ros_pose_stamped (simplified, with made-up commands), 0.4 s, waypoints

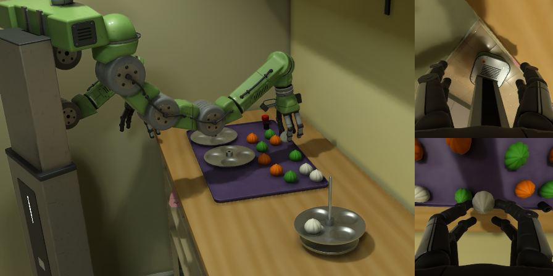R 655 -295 930, 14 -6 -99, 41 91 0, 37, tips 19 -27 146, 18 27 146, -18 22 145, -18 -23 145. L 344 194 901, 0 0 -100, 31 -95 0, 126, tips 18 74 147, 18 -74 147, -18 -74 147, -18 74 147. Base. Camera -632 -1531 1663, 55 74 -38, 78 -62 -6
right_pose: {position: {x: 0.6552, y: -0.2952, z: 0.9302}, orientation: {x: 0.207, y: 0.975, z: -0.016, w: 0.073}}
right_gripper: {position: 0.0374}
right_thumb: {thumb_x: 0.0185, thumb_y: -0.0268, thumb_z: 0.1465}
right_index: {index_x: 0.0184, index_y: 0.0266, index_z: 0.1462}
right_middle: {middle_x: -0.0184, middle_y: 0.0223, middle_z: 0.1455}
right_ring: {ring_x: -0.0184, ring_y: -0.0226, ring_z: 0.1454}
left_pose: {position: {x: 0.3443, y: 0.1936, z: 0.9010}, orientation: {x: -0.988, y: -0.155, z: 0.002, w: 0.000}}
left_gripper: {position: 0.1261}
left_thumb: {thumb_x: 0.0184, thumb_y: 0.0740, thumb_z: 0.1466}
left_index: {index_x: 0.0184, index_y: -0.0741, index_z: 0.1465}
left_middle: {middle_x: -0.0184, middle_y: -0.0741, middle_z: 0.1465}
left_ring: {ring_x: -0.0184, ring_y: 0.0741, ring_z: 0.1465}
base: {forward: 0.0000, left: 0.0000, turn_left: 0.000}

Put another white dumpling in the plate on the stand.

right_pose: {position: {x: 0.6151, y: -0.3782, z: 0.9602}, orientation: {x: 0.201, y: 0.977, z: -0.017, w: 0.071}}
right_gripper: {position: 0.0231}
right_thumb: {thumb_x: 0.0185, thumb_y: -0.0237, thumb_z: 0.1458}
right_index: {index_x: 0.0184, index_y: 0.0215, index_z: 0.1449}
right_middle: {middle_x: -0.0184, middle_y: 0.0220, middle_z: 0.1454}
right_ring: {ring_x: -0.0184, ring_y: -0.0222, ring_z: 0.1453}
left_pose: {position: {x: 0.3442, y: 0.1929, z: 0.9012}, orientation: {x: -0.988, y: -0.153, z: 0.003, w: 0.001}}
base: {forward: 0.0002, left: -0.0002, turn_left: 0.000}
